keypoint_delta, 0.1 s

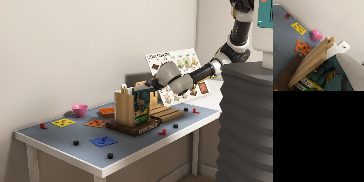R 11 415 1356, -13 98 16, -76 -21 62, 13, tips 15 33 124, 24 61 126, 7 61 126, -10 40 65, -21 39 57. Base. Camera 516, 0 24 97, 100 1 0

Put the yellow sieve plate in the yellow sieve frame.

R528496477504502496498500502t500499500i500502500m500502500r500500501l500500502 B500500500
